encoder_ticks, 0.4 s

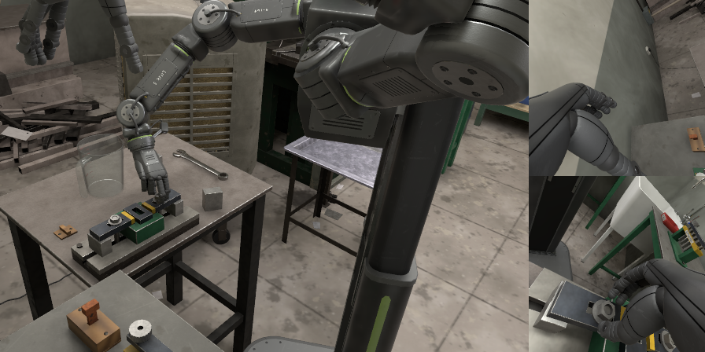R joints 80 12 -130 64 -31 54 63, 451 -36 885, 0 2 -100, -72 70 1, 28, tips 13 19 105, 20 59 105, 6 59 105, -8 34 56, -18 33 50. L joints 48 127 -21 117 121 -69 10, 333 424 1381, 0 0 -100, -100 0 0, 81, tips 13 10 103, 18 -89 104, 3 -90 105, -11 -90 102, -24 -88 86. Torso joints 865. Base. Camera 83 873 1548, 10 -85 -52, -98 -17 8
2958,2184,564,2775,1698,2663,2770,28,13,19,105,20,59,105,6,59,105,-8,34,56,-18,33,50,2591,3494,1813,3377,3427,1264,2167,81,13,10,103,18,-89,104,3,-90,105,-11,-90,102,-24,-88,86,865,0,0,2048

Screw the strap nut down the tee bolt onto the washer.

2897,2051,619,2580,1501,2969,2486,28,13,18,104,20,60,105,6,59,105,-8,34,55,-17,33,50,2591,3495,1813,3379,3426,1264,2169,81,13,10,103,18,-89,104,3,-90,105,-11,-90,102,-24,-88,86,865,0,0,2048
